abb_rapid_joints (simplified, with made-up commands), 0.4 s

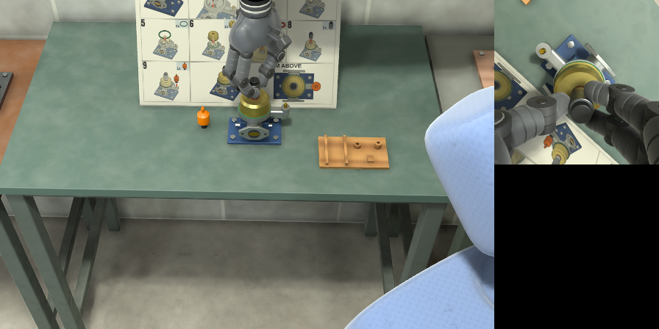R joints 120 11 -110 92 -75 29 56, 768 77 143, 0 0 -100, -41 91 0, 11, tips 0 -17 176, 15 16 177, -15 18 178. Torso joints 560. Base. Camera -232 378 1070, 64 -18 -75, -28 -96 -1
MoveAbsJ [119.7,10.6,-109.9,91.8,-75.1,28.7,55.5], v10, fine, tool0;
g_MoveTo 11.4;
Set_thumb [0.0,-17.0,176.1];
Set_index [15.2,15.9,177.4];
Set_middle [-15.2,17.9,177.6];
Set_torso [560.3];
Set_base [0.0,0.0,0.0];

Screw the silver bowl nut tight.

MoveAbsJ [116.7,11.4,-105.4,91.3,-79.7,26.1,100.9], v50, fine, tool0;
g_MoveTo 0.0;
Set_thumb [0.0,-3.9,171.1];
Set_index [15.2,7.0,174.1];
Set_middle [-15.2,7.2,173.7];
